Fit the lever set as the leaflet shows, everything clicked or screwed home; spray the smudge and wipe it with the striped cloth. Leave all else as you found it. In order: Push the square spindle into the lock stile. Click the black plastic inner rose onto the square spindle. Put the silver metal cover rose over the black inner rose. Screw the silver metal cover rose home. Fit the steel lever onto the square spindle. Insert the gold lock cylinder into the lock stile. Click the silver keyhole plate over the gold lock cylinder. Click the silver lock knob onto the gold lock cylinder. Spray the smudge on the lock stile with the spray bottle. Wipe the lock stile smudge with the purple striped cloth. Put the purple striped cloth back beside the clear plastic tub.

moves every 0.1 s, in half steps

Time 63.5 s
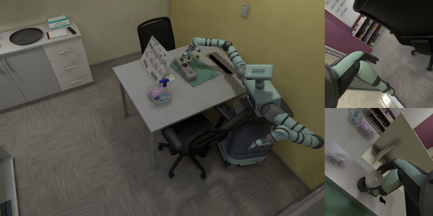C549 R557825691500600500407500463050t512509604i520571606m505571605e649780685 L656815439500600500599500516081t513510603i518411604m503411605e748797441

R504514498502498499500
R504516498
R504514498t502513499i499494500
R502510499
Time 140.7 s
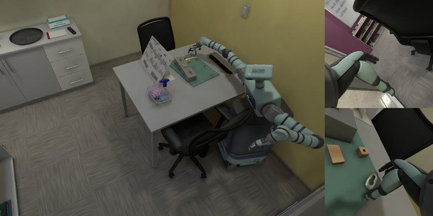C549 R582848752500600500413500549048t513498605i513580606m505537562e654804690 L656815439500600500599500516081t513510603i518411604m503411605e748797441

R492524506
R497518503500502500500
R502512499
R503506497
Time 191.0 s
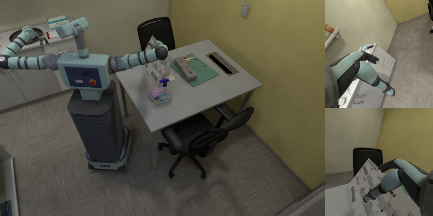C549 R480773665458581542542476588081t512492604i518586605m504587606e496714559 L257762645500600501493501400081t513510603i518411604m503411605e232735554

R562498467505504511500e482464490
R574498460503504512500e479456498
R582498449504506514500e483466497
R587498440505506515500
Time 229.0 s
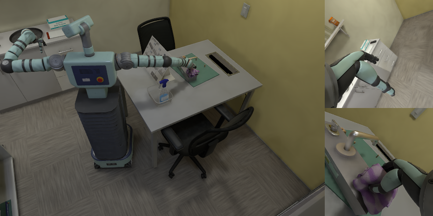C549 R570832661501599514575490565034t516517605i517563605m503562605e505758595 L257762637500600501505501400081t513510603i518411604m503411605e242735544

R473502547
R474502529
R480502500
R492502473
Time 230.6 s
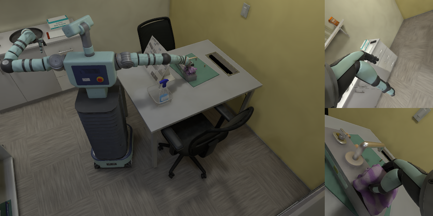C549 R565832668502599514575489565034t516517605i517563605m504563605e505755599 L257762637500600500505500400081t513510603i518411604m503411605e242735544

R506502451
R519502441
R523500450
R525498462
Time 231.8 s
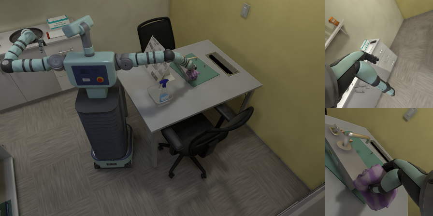C549 R568821641502599514575490565034t516517605i517563605m503563605e509734580 L257762637500600501505501400081t513510603i518411604m503411605e242735544

hold
hold
hold
hold
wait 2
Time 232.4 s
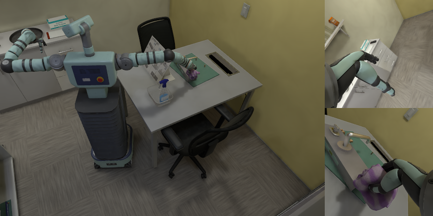C549 R568821642501599514575490565034t516517605i517563605m503563605e509734580 L257762637500600500505501400081t513510603i518411604m503411605e242735544

hold
hold
B501506498
B504519492
B507534486
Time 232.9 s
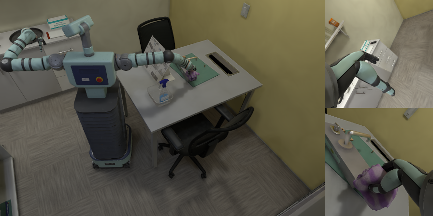C549 R565822639500599514577491564034t515517605i517563605m503563605e506734579 L255760640499600501503501400081t513510603i518411604m503411605e238735546

B509542483
B509542484
B507535487
B504521492
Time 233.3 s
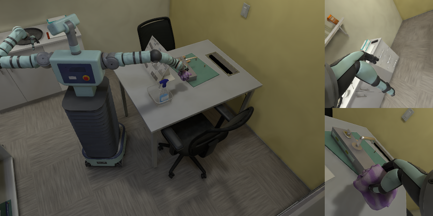C549 R547818634503599513579489560034t515517604i518563605m504563605e489734576 L236763649501600500499500400081t513510603i518411604m503411605e220735556

hold
hold
hold
hold
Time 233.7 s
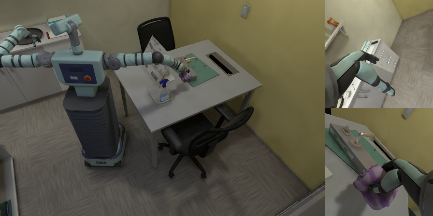C549 R551822633501599514579491560034t514517604i518563605m504563605e487735575 L241761648499600501499501400081t513510603i518411604m503411605e218735557

hold
hold
hold
hold
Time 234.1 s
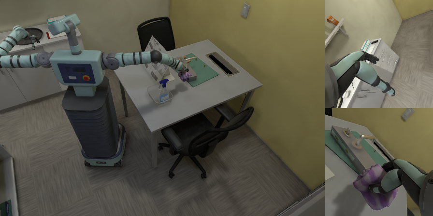C549 R549820633502599514579490560034t515517604i518563605m504563605e487734576 L238762649500600500499500400081t513510603i518411604m503411605e218735557

hold
hold
hold
hold
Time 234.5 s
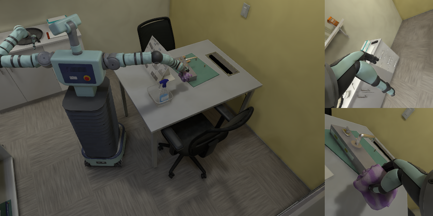C549 R550821633502599514579490560034t515517604i518563605m504563605e487734575 L240761649499600501499501400081t513510603i518411604m503411605e218735557

hold
hold
hold
hold
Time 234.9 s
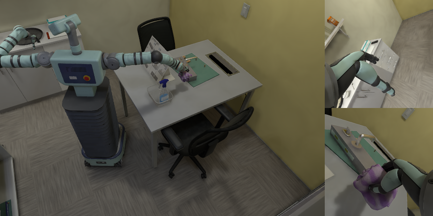C549 R549821633502599514579490560034t515517604i518563605m504563605e487734575 L239762649500600500499500400081t513510603i518411604m503411605e218735557

hold
hold
hold
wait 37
R485494496495500502500
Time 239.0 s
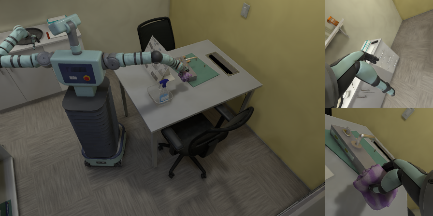C549 R549821633502599514579490560034t515517604i518563605m504563605e487734575 L239762649500600500499500400081t513510603i518411604m503411605e218735557

R472490491487502506500
R469486485485504507500
R464486483485504507500
R445484477479504507500
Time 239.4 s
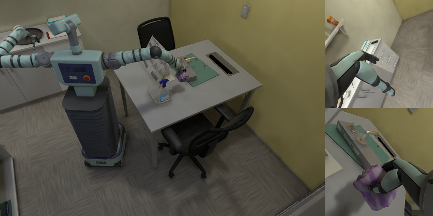C549 R543819630497600503581500559034t514516605i518563605m504563605e486726578 L239762649500600500499500400081t513510603i518411604m503411605e218735557

R427482470473506508500m500491498
R418486465475508507500
R414494465478506505500e486458489
R413498463481506502500t501523494m500491498
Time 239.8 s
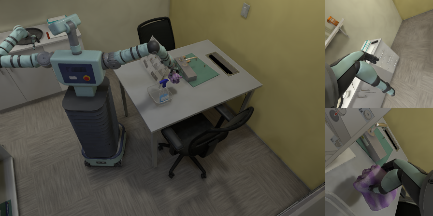C549 R524817622493599485583514553034t513516605i518562605m504562605e482715576 L239762649500600500499500400081t513510603i518411604m503411605e218735557

R412502461486506498500
R415508458488506492500
R416512455491506489500
R417518452496504486500
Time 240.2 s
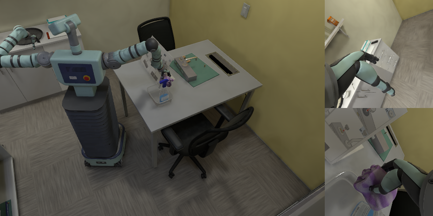C549 R505819612500597478586511549034t512516605i518562605m504563605e480709574 L239762649500600500499500400081t513510603i518411604m503411605e218735557

R423524452499504483500
R432536456502504479500
R443552462503502479500
R465568476502500486500i499486497m500490497
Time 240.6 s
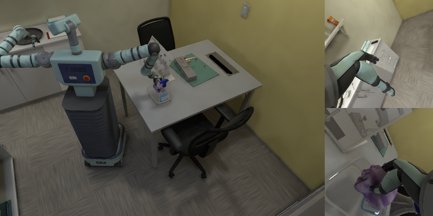C549 R491829603515597479588497548034t511517604i518562605m504563606e484718576 L239762648500600501499501400081t513510603i518411604m503411605e218735557

R487580491
R499574494
R500558496
R499542498
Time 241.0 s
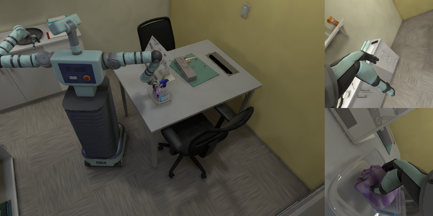C549 R491845602515597479588497548033t510517604i517562605m504563606e487735578 L239762649500600501499501400081t513510603i518411604m503411605e218735557

R498528496
R499512498
R502502499
hold
hold
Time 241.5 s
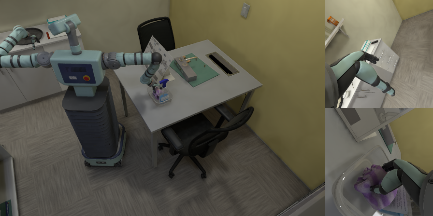C549 R491847602516597479588496548033t510517604i517562605m504563606e488739578 L239762648500600501499501400081t513510603i518411604m503411605e218735557

Ri500487497
R500496500t503512499i500494500m500497499
Rt502491502i500512502m500512501
R502496499t502476499i500522500m500524499
R502496499t502475497i500524497m500524498
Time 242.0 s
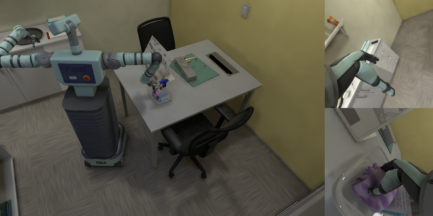C549 R491847602516597479588496548055t511506606i518574607m504575607e487739578 L239762648500600501499501400081t513510603i518411604m503411605e218735557

R500496500t502478495i500520495m500520497
R500496500t501488497i500514495m500513497
Rt500497499i500509496m500503499
R502496499t500502501i500504498m500497501
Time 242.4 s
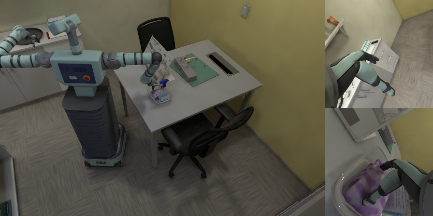C549 R491847602516597479588496548081t513486602i518594602m504595604e487739578 L239762649500600501499501400081t513510603i518411604m503411605e218735557

R500490500i500497502
R494466507t500502501i500494503
R491440513
R490424516m500499500
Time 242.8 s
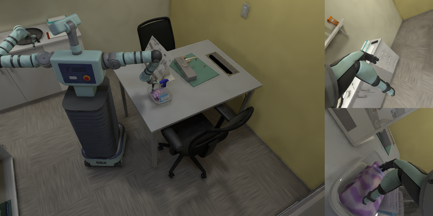C549 R490839604516597480588496548081t513489603i518591603m504590605e487732578 L239762649500600501499501400081t513510603i518411604m503411605e218735557

R489418520
R497420528
R503426531
R508440527
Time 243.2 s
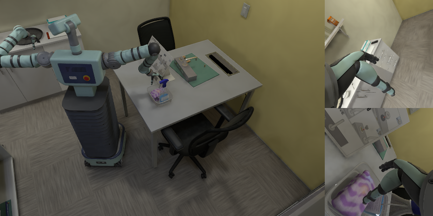C549 R489824609516597479588496548081t513489603i518590604m504590605e483717576 L239762649500600501499501400081t513510603i518411604m503411605e218735557

R509456520
R505476511
hold
hold
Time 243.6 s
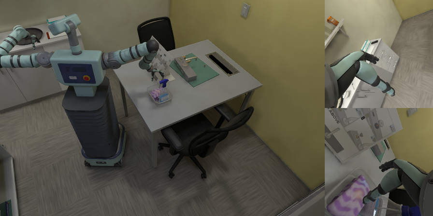C549 R490817613516597479588496548081t513489603i518590604m504590605e482712575 L239762649500600500499500400081t513510603i518411604m503411605e218735557

hold
hold
hold
hold
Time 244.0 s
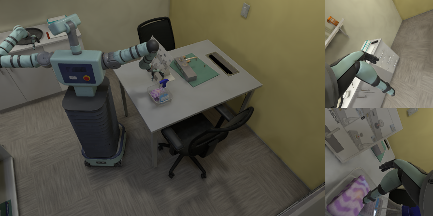C549 R490817613516597479588496548081t513489603i518590604m504590605e482712575 L239762649500600501499501400081t513510603i518411604m503411605e218735557

hold
hold
hold
hold
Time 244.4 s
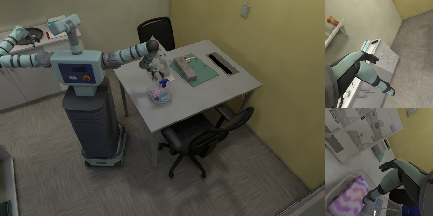C549 R490817613516597479588496548081t513489603i518590604m504590605e482712575 L239762649500600501499501400081t513510603i518411604m503411605e218735557

done
